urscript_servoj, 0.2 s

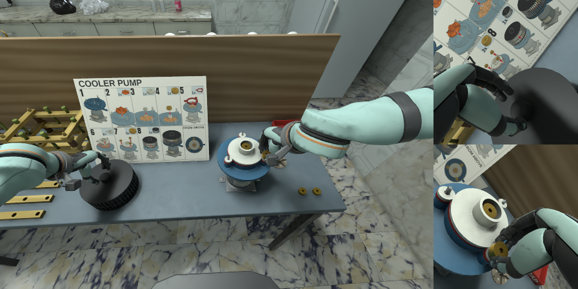R joints 111 73 -104 137 -145 70 -109, 432 -152 179, 0 0 -100, 98 19 0, 16, tips 12 24 104, 20 54 105, 5 53 105. L joints 12 69 -6 127 76 -81 56, 437 326 100, 0 0 -100, -99 16 0, 36, tips 13 -15 105, 20 -63 106, 5 -63 105. Torso joints 231. Base. Head -2 41. Camera 148 -4 552, 65 -3 -76, -4 -100 1
servoj([1.9416, 1.2822, -1.8141, 2.3989, -2.5353, 1.2232, -1.9009]) # right
rq_move(204) # right
set_thumb([0.012, 0.024, 0.104]) # right
set_index([0.020, 0.054, 0.105]) # right
set_middle([0.005, 0.053, 0.105]) # right
servoj([0.2083, 1.2037, -0.1074, 2.2110, 1.3186, -1.4184, 0.9770]) # left
rq_move(142) # left
set_thumb([0.013, -0.015, 0.105]) # left
set_index([0.020, -0.063, 0.106]) # left
set_middle([0.005, -0.063, 0.105]) # left
set_torso([0.231])
set_base([0.000, 0.000, 0.0000])
set_head([-0.0410, 0.7169])

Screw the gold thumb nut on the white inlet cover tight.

servoj([1.9936, 1.1213, -1.8227, 2.3698, -2.5784, 1.5829, -1.5953]) # right
rq_move(249) # right
set_thumb([0.014, 0.035, 0.101]) # right
set_index([0.019, 0.047, 0.103]) # right
set_middle([0.005, 0.049, 0.104]) # right
servoj([0.2078, 1.2016, -0.1088, 2.2084, 1.3170, -1.4167, 0.9742]) # left
set_middle([0.005, -0.064, 0.105]) # left
set_base([0.000, 0.000, -0.0001])
